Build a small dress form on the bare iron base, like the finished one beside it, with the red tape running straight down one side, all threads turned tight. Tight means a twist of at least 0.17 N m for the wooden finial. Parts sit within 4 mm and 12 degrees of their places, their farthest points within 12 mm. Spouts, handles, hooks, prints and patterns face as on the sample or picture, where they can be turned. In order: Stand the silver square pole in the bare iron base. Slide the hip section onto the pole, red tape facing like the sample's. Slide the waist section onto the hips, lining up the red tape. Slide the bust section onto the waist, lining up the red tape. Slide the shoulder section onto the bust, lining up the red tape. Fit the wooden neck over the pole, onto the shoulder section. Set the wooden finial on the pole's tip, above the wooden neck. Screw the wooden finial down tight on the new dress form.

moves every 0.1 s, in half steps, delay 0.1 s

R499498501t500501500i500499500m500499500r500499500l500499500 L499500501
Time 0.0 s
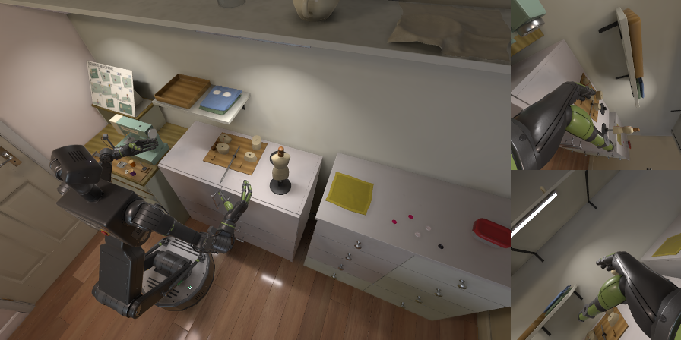C553 R461704384475485596594471520096t515488623i521606624m504606625r487607622l472604602e415782357 L337724474596483479474463411096t515512623i521394624m504394625r487393622l472396602e251785430

R492498506496496499500t500512501i500488501m500488500r500488500l500491505
R482498516490490496500t500512501i500486501l500492504
R473496527484486496500t500514501i500487500m500488500r500489500 L497498500
R463496534478482494500t500513500i500488500m500488500r500488500l501489503
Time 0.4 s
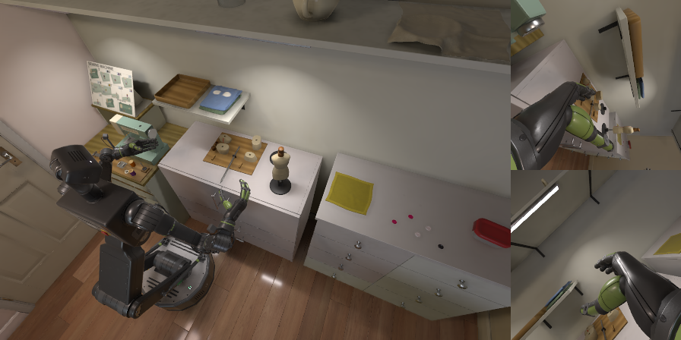C553 R458704387469492595592471527077t515501624i521591625m504594625r488594622l472594607e416781355 L337724474596483479474463411096t515512623i521394624m504394625r487393622l472396602e251785430

R459494539476478491500t500513500i500488500m500488500r500488500l500487502
R458492543477476490500t500512500i500488500m500488500r500489500l500488501
R459492544478476488500t500511500i500488500m500488500r500488500l500493499
R458492546477476487500t500510500i500495500m500488500r500488500l500492499
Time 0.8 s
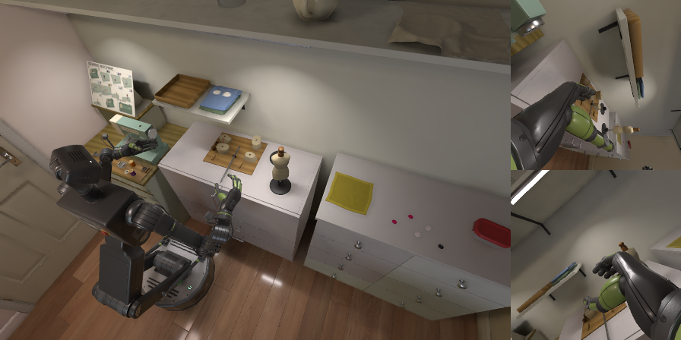C553 R450703394455508589584471545049t515515625i521578625m504580625r488581622l473580610e421778350 L337724474596483479474463411096t515512623i521394624m504394625r487393622l472396602e251785430

R458490546477476484500t500507500i500495500m500495500r500495500l500497500
R457490544477476484500t500502500i500497500m500496500r500496500l500496500
R457490544479476484500i500499500m500499500
R455490546481476482500t501509498i500495499m500495499l500497500
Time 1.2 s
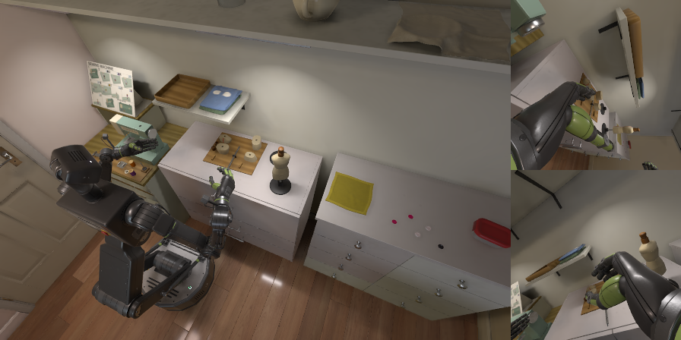C553 R439703405441531575569471566034t515522625i521571625m504571625r488572622l473574609e430769346 L337724474596483479474463411096t515512623i521394624m504394625r487393622l472396602e251785430

R455490546484476479500t500502500i500499500m500499500r500499500l500499500
R455492546485476478500t500509498i500495499m500497499
R454494544485476478500t499497500i500501500m500501500
R454498544485478478500
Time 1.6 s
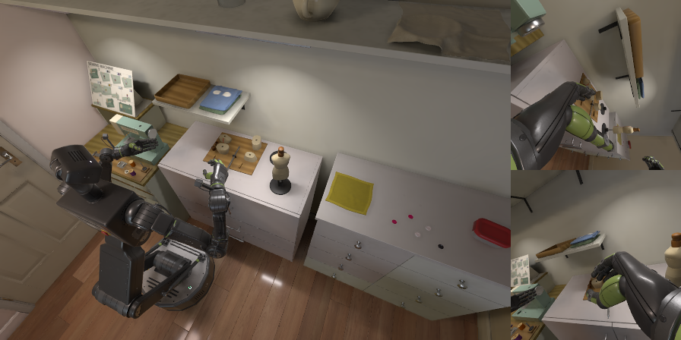C553 R430702413436547561554471579024t515529623i521567625m504568625r488571622l473573609e436761345 L337724474596483479475463411096t515512623i521394624m504394625r487393622l472396602e251785430

R452500543486478477500t500495501
R451504542489476476500
R449506540492476476500
R448510539493476475500
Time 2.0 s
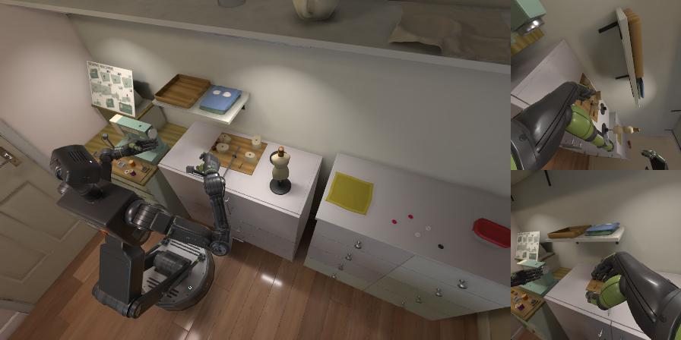C553 R420704421436563544534472590031t515524624i521569625m504570625r488571622l473573609e443750344 L337724474596483479475463411096t515512623i521394624m504394625r487393622l472396602e251785430

R448516536495476473500
R450518533496478475500
R455518529498480479500e514460505
R460516523499484483500e512468505
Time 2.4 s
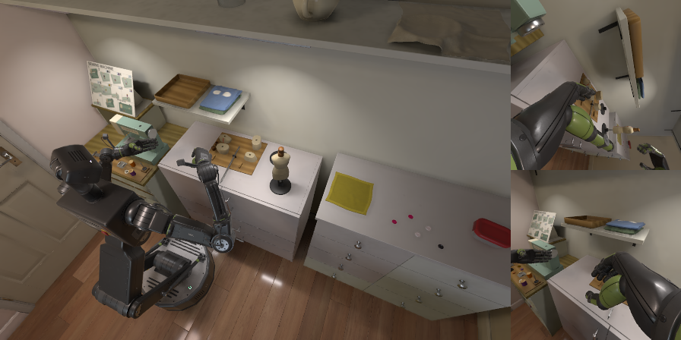C553 R410708428443577530512471595031t515524624i521569625m504570625r488571622l473573609e448738344 L337724474596483479475463411096t515512623i521394624m504394625r487393622l472396602e251785430

R472510515502490489500e506478503
hold
hold
R499498499500500500500
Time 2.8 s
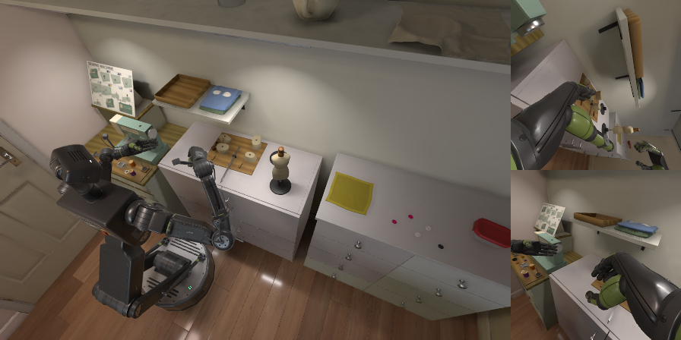C553 R406710431447580527504470595031t515524624i521569625m504570625r488571622l473573609e450733344 L337724474596483479474463411096t515512623i521394624m504394625r487393622l472396602e251785430

hold
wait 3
R496498502
hold
hold
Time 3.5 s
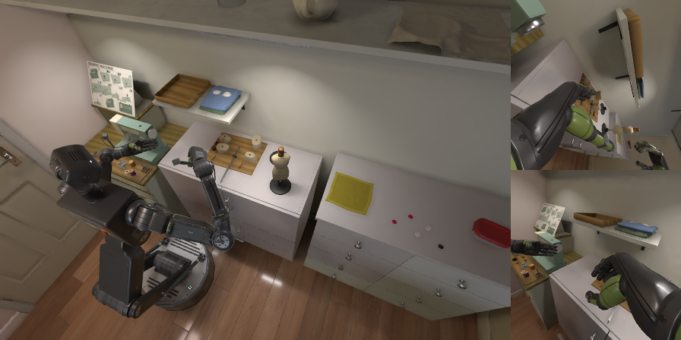C553 R406710431447580527504471595031t515524624i521569625m504570625r488571622l473573609e450733344 L337724474596483479474463411096t515512623i521394624m504394625r487393622l472396602e251785430

hold
B500497500
B502489499
R500498497 B504478499
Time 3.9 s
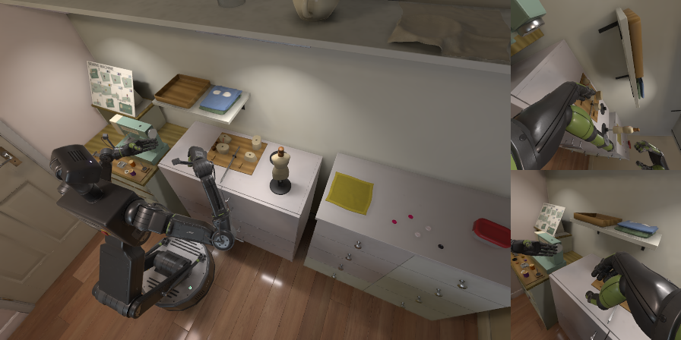C553 R406710431447580527504471595031t515524624i521569625m504570625r488571622l473573609e450733344 L337724474596483479474463411096t515512623i521394624m504394625r487393622l472396602e251785429

B505467498
B506457497
B508450497
B509444497
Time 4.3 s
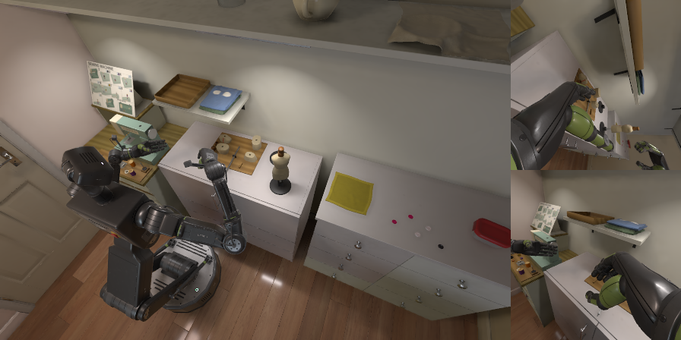C553 R422710426447580527505471595031t515524624i521569625m504570625r488571622l473573609e462733340 L353724470596483479474463411096t515512623i521394624m504394625r487393622l472396602e265785427

B509441497
B509440496
R497498500 B509441496
B509444496
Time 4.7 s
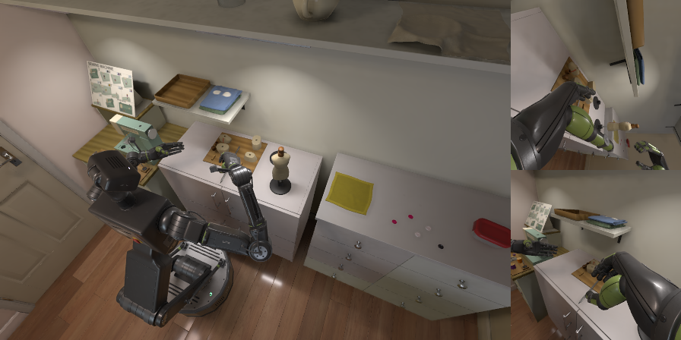C553 R448710419447580528506471595031t515524624i521569625m504570625r488571622l473573609e487733333 L379724463596483478473463411096t515512623i521394624m504394625r487393622l472396602e290785421

B508449497
B507456498
B505465498
B504474498
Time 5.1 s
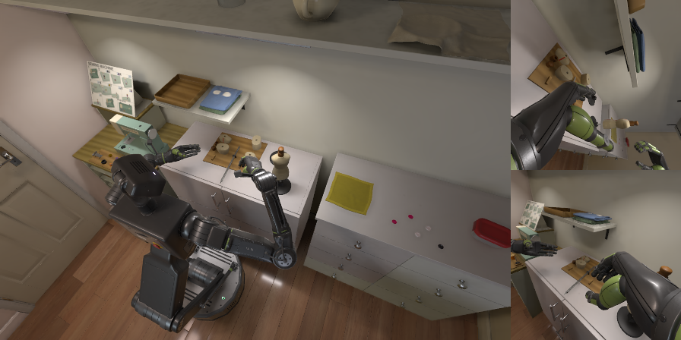C553 R469710413447580528506471595031t515524624i521569625m504570625r488571622l473573609e508732326 L401724457596483477472463411096t515512623i521394624m504394625r487393622l472396602e312785416

B502485499
hold
hold
hold
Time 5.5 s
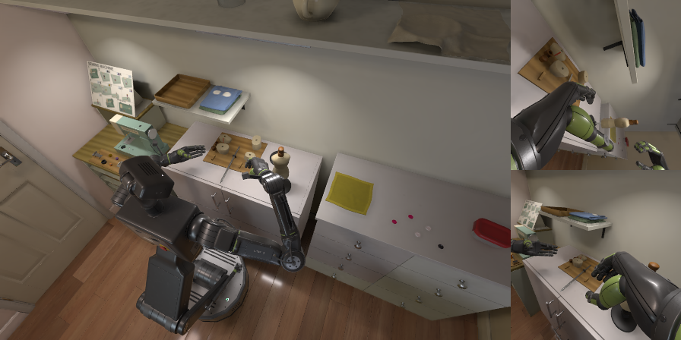C553 R474710411448580529507470595031t515524624i521569625m504570625r488571622l473573609e516732323 L406724456596483477472463411096t515512623i521394624m504394625r487393622l472396602e319785414

hold
L506498497
hold
hold
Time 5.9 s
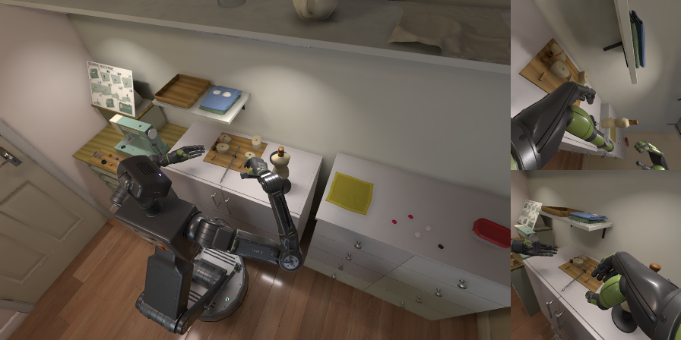C553 R474710411448580529507470595031t515524624i521569625m504570625r488571622l473573609e515733323 L406724456596483477472463411096t515512623i521394624m504394625r487393622l472396602e319785414

hold
hold
R489508517498492496500
R483522533495484493500
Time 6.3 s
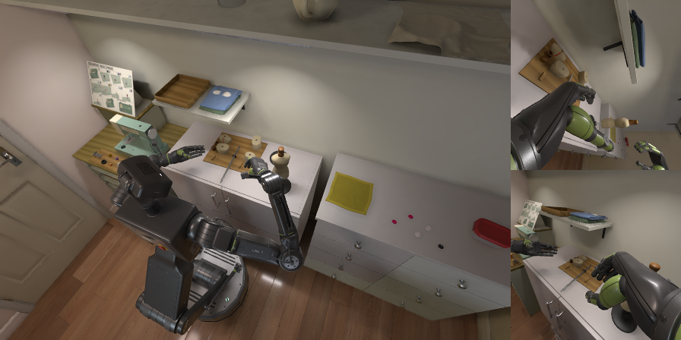C553 R474710411448580528506471595031t515524624i521569625m504570625r488571622l473573609e515733323 L406724456596483477472463411096t515512623i521394624m504394625r487393622l472396602e319785414

R478532548495476490500
R473538556495470487500
R469544564495468485500
R467546565496468483500
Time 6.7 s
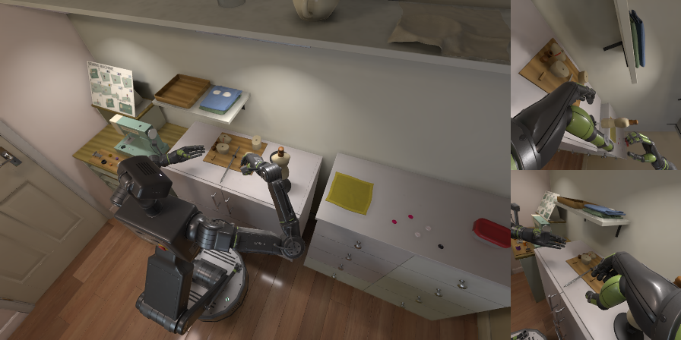C553 R469718421450585515485475596031t515524624i521569625m504570625r488571622l473573609e517732334 L406724456596483477472463411096t515512623i521394624m504394625r487393622l472396602e319785414

R466544564496466483500
R466544561498466482500
R464544560499466483500
R466544561501466484500
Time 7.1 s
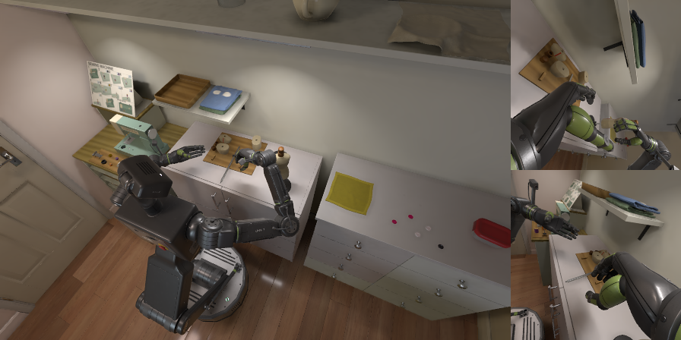C553 R463728435460592501459481589031t515524624i521569625m504570625r488571622l473573609e514737357 L406724456596483477472463411096t515512623i521394624m504394625r487393622l472396602e319785414

R467542559502468483500
R467542559505468483500
R467540559505466483500
R466540561505466486500
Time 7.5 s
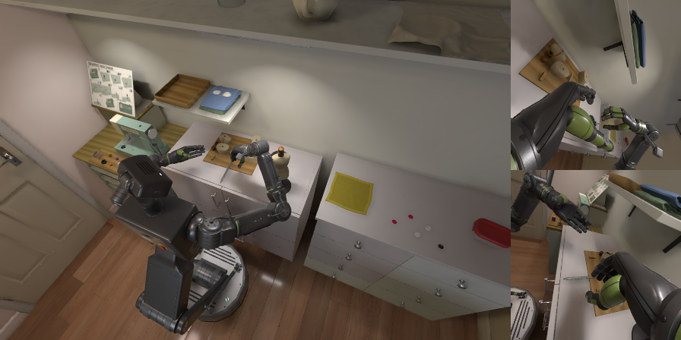C553 R456740450473596493433487573031t515524624i521569625m504570625r488571622l473573609e505739379 L406724456596483477472463411096t515512623i521394624m504394625r487393622l472396602e319785414

R464538562506466484500
R466538564508468486500
R466536564509468487500
R467538559509466487500
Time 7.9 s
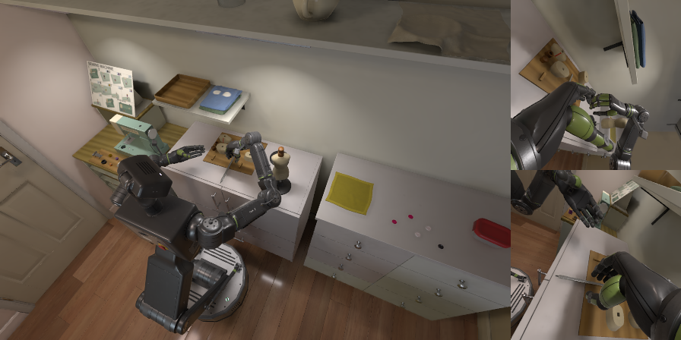C553 R449747462484598492418491556031t515524624i521569625m504570625r488571622l473573609e497738390 L406724456596483477472463411096t515512623i521394624m504394625r487393622l472396602e319785414

R468538555511466485500
R471540552512466487500
R475544548512466490500
R479544541512468490500
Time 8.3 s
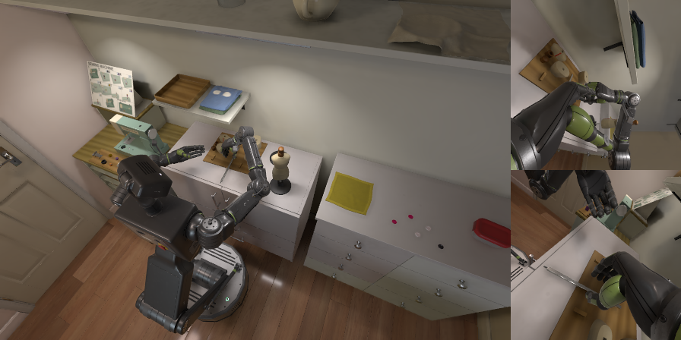C553 R443756475495600497406496533031t515524624i521569625m504570625r488571622l473573609e486735402 L406724456596483477472463411096t515512623i521394624m504394625r487393622l472396602e319785414

R483538530511474491500
R490530520508480494500
R495516509506488497500
hold
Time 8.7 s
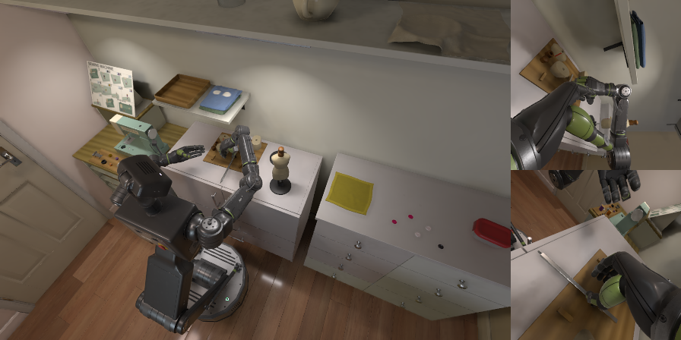C553 R440765481501600502401500515031t515524624i521569625m504570625r488571622l473573609e477734409 L406724456596483477472463411096t515512623i521394624m504394625r487393622l472396602e319785414

hold
hold
R501498499
R501500499
R501510496500502500500
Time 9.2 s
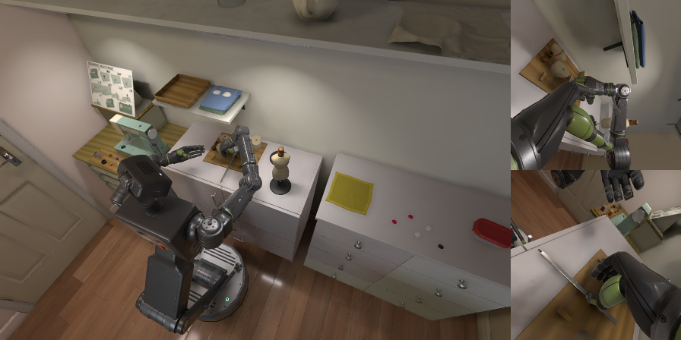C553 R440765481501600503401500515031t515524624i521569625m504570625r488571622l473573609e476734409 L406724456596483477472463411096t515512623i521394624m504394625r487393622l472396602e319785414

R502522491
R504532490500502500500
R504536490501502501500
R502536491
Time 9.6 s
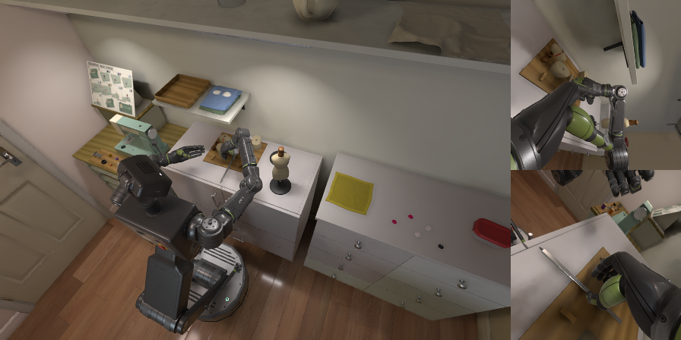C553 R440769481501600503401500516031t515524624i521569625m504570625r488571622l473573609e477737407 L406724456596483477472463411096t515512623i521394624m504394625r487393622l472396602e319785414

R501534496
R501528499
R500522497
R500510497
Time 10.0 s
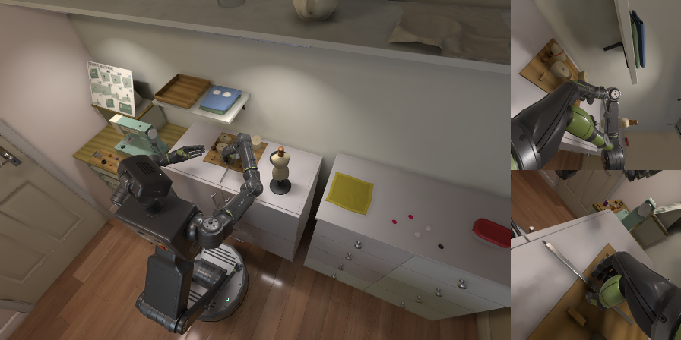C553 R441777480500600504401500516031t515524624i521569625m504570625r488571622l473573609e477741406 L406724456596483477472463411096t515512623i521394624m504394625r487393622l472396602e319785414

hold
R501498499
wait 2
R500500497
R500504497
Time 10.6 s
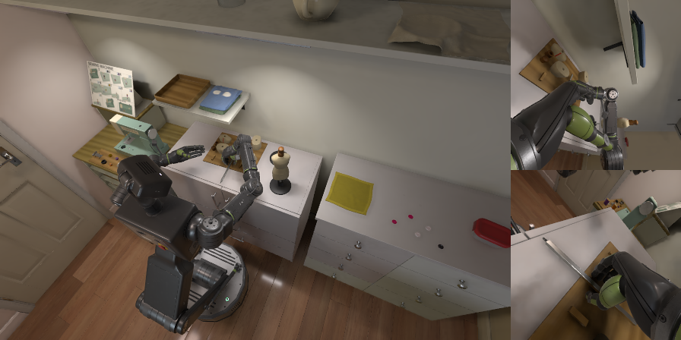C553 R441779480500600504401500516031t515524624i521569625m504570625r488571622l473573609e477742406 L406724456596483477472463411096t515512623i521394624m504394625r487393622l472396602e319785414

R500508497
R500508497
R500498497
Ri500501501
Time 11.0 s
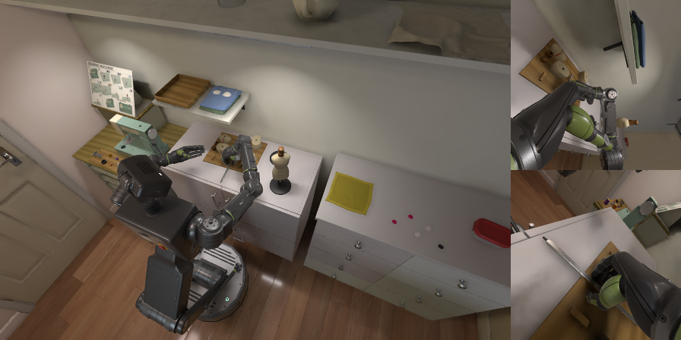C553 R441780480500600504401500516031t515524624i521569625m504570625r488571622l473573609e476742405 L406724456596483477472463411096t515512623i521394624m504394625r487393622l472396602e319785414

hold
hold
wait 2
Rt500504500i500495500m500496500r500495500l500496500
hold
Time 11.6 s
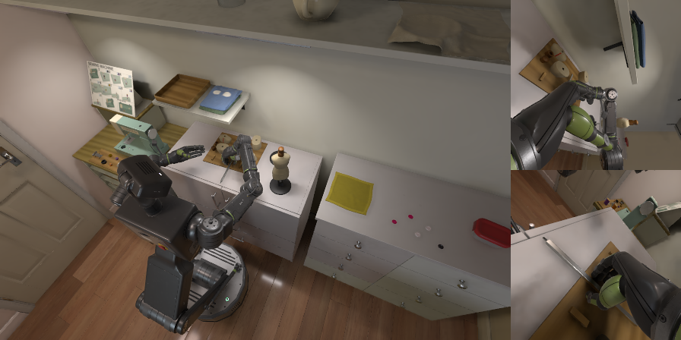C553 R441780480500600504401500516031t515524624i521569625m504570625r488570622l473572609e476742406 L406724456596483477472463411096t515512623i521394624m504394625r487393622l472396602e319785414

Rt500504500i500494500m500496500r500494500l500495500
R503500497t500504500i500493499m500496500r500494500l500495500
Rt500504500i500493499m500496500r500494500l500495500
Rt500504500i500493499m500496500r500494500l500495500
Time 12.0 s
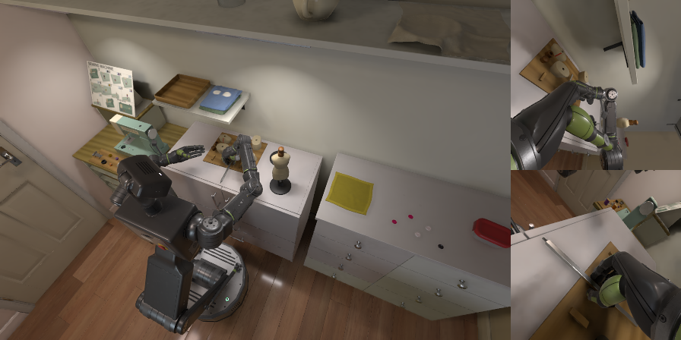C553 R440780480500600504401500516019t515529624i521563626m504564625r488562622l473566609e476742406 L406724456596483477472463411096t515512623i521394624m504394625r487393622l472396602e319785414

Rt500504500i500495500m500496500r500494500l500494500
Rt500504500i500495500m500496500r500494500l500494500
Rt500504500i500494500m500496500r500494500l500494500
Rt500504500i500493499m500495500r500495500l500494500
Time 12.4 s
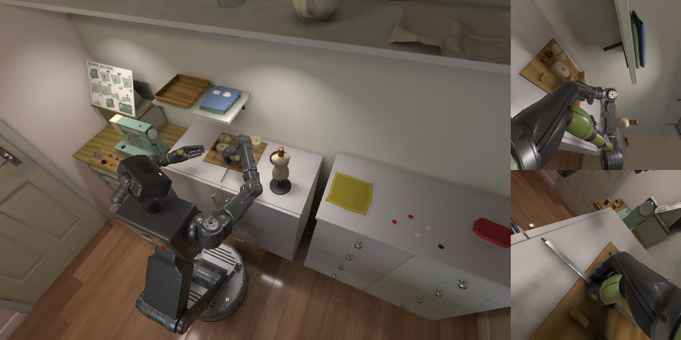C553 R440779480500600504401500516010t515534624i521559626m504558625r487554622l472558610e477742406 L406724456596483477472463411096t515512623i521394624m504394625r487393622l472396602e319785414

Rt500499500i500498499m500495500l500495500
Rm500495500
Rm500498500
Rt500512497i499491498m500499499r500498499l500498500
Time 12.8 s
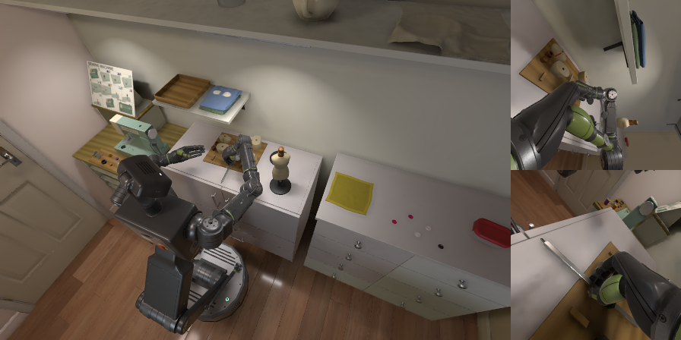C553 R441780480500600504401500516009t515533625i521558626m504554626r487551622l472553610e477742405 L406724456596483477472463411096t515512623i521394624m504394625r487393622l472396602e319785414

Rt502523492i499486495m500497497
Rt503530487i499482493m500494496
Rt503528488r501495498
Rm501493497
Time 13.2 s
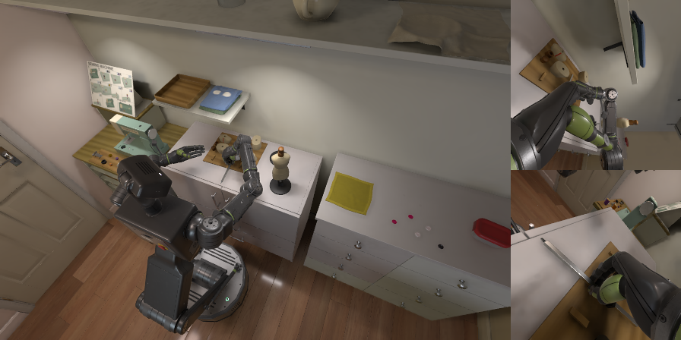C553 R441780480500600504401500516004t516537624i522557626m504554625r487551622l472551610e477742406 L406724456596483477472463411096t515512623i521394624m504394625r487393622l472396602e319785414

hold
Rt502527488
hold
Rt501527488l500505500
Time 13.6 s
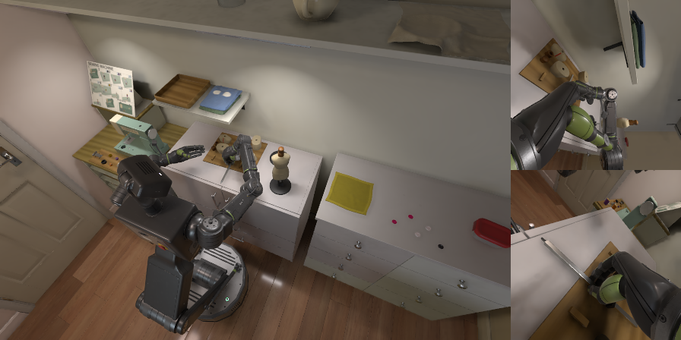C553 R441780480500600504401500516004t517536624i522557626m504554625r487550622l472551610e477742406 L406724456596483477472463411096t515512623i521394624m504394625r487393622l472396602e319785414

Ri498489496
Rl500505500
Rl500505500
Rl501505500
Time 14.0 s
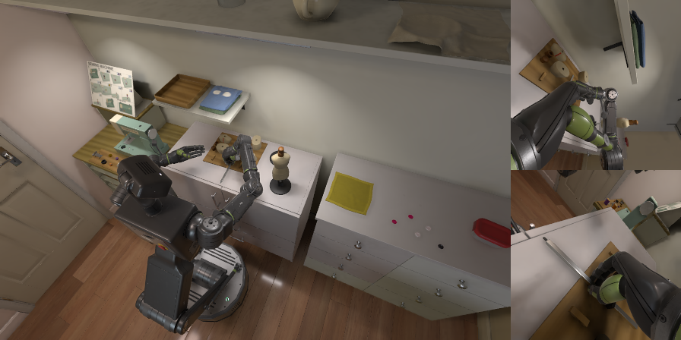C553 R441779480500600504401500516004t517537624i521558626m504554625r487550622l472557610e477742405 L406724456596483477472463411096t515512623i521394624m504394625r487393622l472396602e319785414

Rl501506500
Ri500492498l501506500
R499500499500500500500
hold
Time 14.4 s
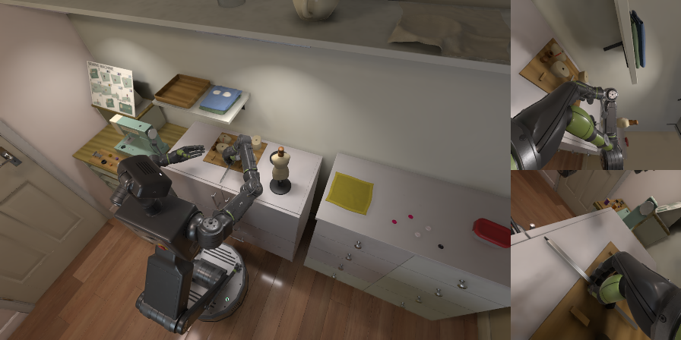C553 R441779480500600503401500516004t517537624i522558627m504554625r487550622l473564610e477742405 L406724456596483477472463411096t515512623i521394624m504394625r487393622l472396602e319785414

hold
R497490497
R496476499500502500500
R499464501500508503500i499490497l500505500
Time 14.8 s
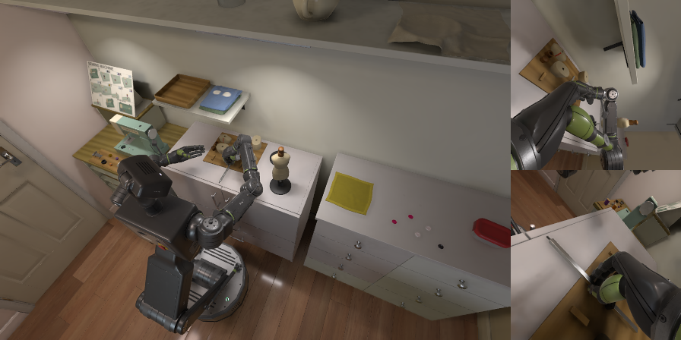C553 R441779480500600503401500517004t517538624i522560627m504555625r487550622l473565610e477742406 L406724456596483477472463411096t515512623i521394624m504394625r487393622l472396602e319785414

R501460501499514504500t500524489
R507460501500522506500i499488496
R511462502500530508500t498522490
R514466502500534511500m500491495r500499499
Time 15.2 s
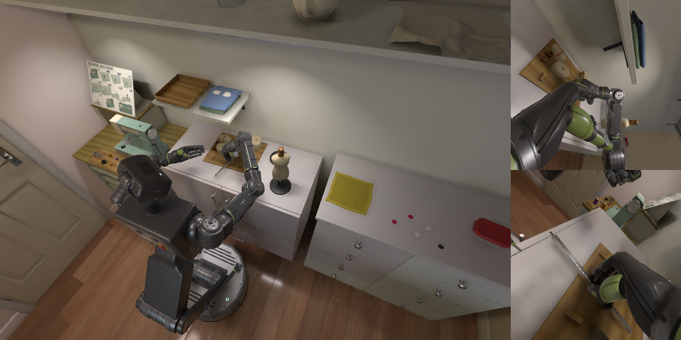C553 R441771481497600503404496529004t518540623i522561628m504556626r488547621l473570610e479740405 L406724456596483477472463411096t515512623i521394624m504394625r487393622l472396602e319785414

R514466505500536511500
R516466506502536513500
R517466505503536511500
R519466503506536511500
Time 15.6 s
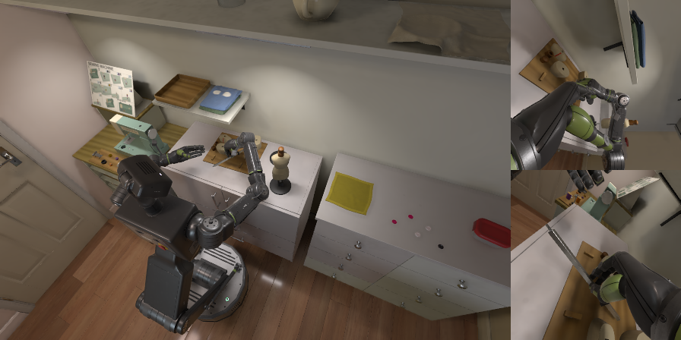C553 R444764483489599505416488553002t516542622i523561628m503555625r488547620l473570610e484742401 L406724456596483477472463411096t515512623i521394624m504394625r487393622l472396602e319785414

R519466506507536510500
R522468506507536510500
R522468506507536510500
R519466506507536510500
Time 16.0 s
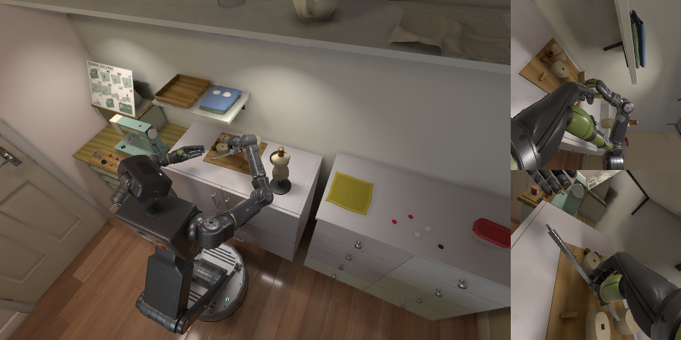C553 R449757484484598513435479573002t516542622i523561628m503555625r488547620l473570610e489744396 L406724456596483477472463411096t515512623i521394624m504394625r487393622l472396602e319785414

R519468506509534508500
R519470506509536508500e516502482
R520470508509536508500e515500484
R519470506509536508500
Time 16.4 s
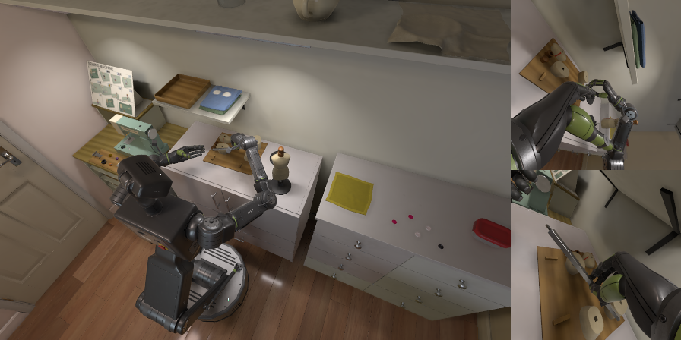C553 R453751487483596524458471586002t516542622i523561628m503555625r488547620l473570610e492746392 L406724456596483477472463411096t515512623i521394624m504394625r487393622l472396602e319785414

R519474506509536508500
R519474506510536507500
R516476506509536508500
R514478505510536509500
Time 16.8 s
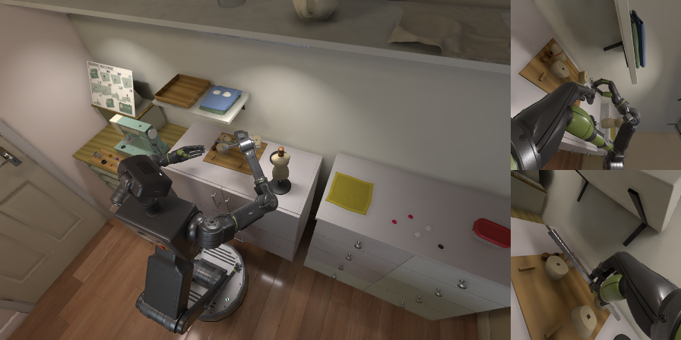C553 R457745489485593535484463592002t516542622i523561628m503555625r488547620l473570610e494747389 L406724456596483477472463411096t515512623i521394624m504394625r487393622l472396602e319785414

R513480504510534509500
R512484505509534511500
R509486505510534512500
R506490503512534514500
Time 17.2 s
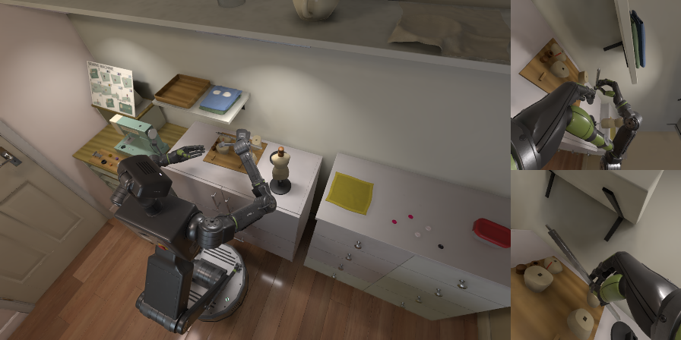C553 R460742491488589544511457590002t516542622i523561628m503555625r488547620l473570610e492750389 L406724456596483477472463411096t515512623i521394624m504394625r487393622l472396602e319785414

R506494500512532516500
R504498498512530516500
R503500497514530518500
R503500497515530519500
